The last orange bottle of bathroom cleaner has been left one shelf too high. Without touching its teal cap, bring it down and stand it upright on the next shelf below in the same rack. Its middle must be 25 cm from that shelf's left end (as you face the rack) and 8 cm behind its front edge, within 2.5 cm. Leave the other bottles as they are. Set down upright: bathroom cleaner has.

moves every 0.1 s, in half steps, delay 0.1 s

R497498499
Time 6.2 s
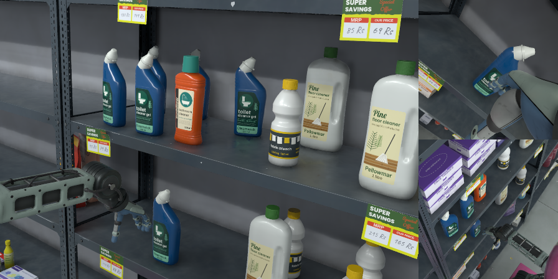C516 R449652538500600500560500580080t513490603i518589604m503590605r489590602l476588586e366610437

R498494496507500501500
R498488490518498505500
R497480484530496508500
R496470477540496510500
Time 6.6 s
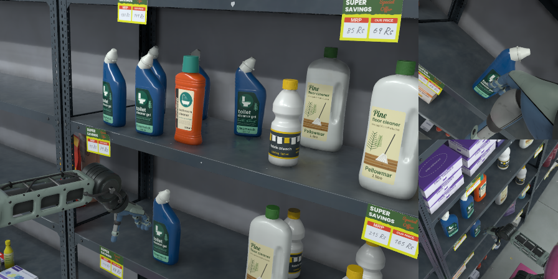C516 R449649536495598517558489581080t513490603i518589604m503590605r489590602l476588586e367613431

R496458473549500511500
R498450472555502510500
R500442471561506509500
R503438472561510509500
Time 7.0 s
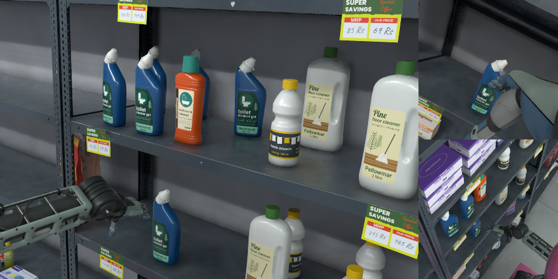C516 R448639532489585551561465571080t513490603i518589604m503590605r489590602l476588586e370624412

R505434473559512508500
R507430477559514508500
R507426481559518508500
R509424485559522508500
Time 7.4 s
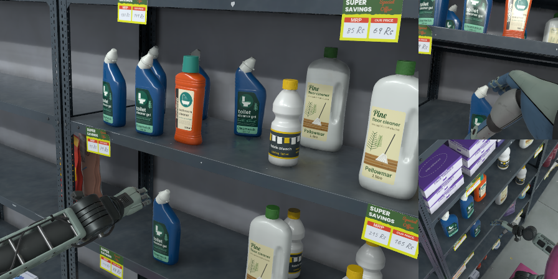C516 R451621527494550587572442538080t513490603i518589604m503590605r489590602l476588586e375636396

R510424489556524507500
R513420490554524508500
R515416493554526508500
R516410497555530510500
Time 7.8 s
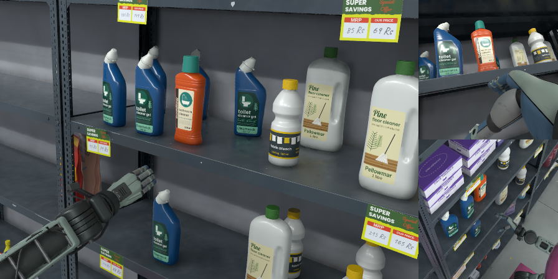C516 R455602526510511599580440499080t513490603i518589604m503590605r489590602l476588586e384642389

R518404501552532513500
R521402502549534515500
R522394505546536519500e471426575
R526386508544538524500e453416599
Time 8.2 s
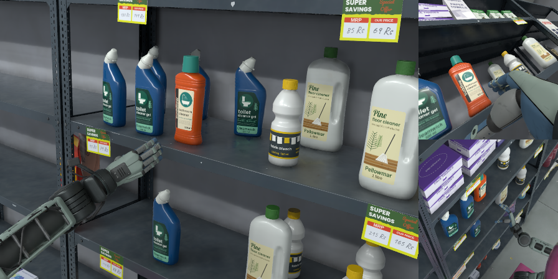C516 R460582526532482593582455463080t513490603i518589604m503590605r489590602l476588586e384631400

R529384511534536531500e442418614
R534380517524534542500e455420624
R531398519508526547500e489436606
R526424519497516546500e521454580
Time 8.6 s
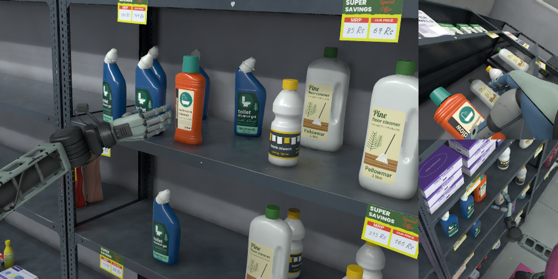C516 R468558529559481579578486439080t513490603i518589604m503590605r489590602l476588586e376615423

R520448515491508539500
R512470512491502528500
R504484505494500516500
hold
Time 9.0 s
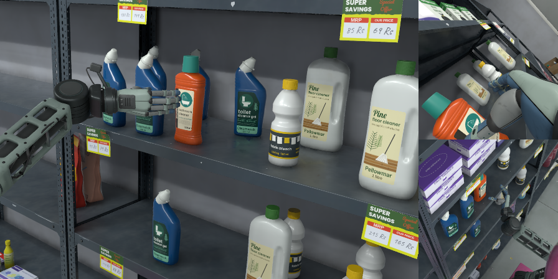C516 R471551531563500577577500437080t513490603i518589604m503590605r489590602l476588586e382610433

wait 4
R497498499
hold
hold
R497498499
Rt500497499i500504498m500502499
Rt500490495i500512494m500508496r500505498l500502499
Rt499484491i500518489m500515491r500509495l500506496
